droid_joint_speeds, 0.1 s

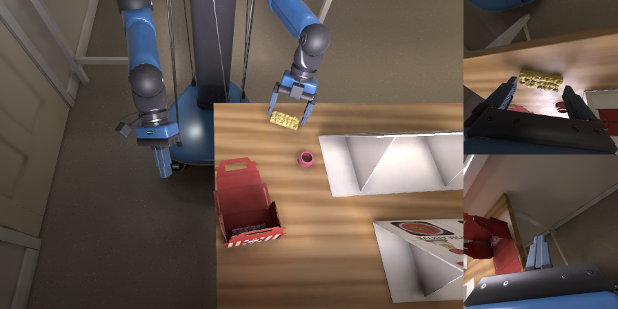R joints -14 -7 111 -2 -57 -142, 542 -106 69, 72 15 -68, -21 -88 -42, 0. L joints 15 -29 131 13 -81 -34, 338 231 34, 39 -13 -91, 33 94 0, 92. Torso joints 680. Base. Camera 819 20 746, -44 6 -90, 1 100 6

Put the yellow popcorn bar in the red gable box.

[0.00, 0.00, 0.00, 0.00, 0.00, 0.00, 1.00, -0.05, 0.03, -0.15, -0.01, 0.13, 0.02, 0.02, 0.000, 0.000, 0.000, 0.00]
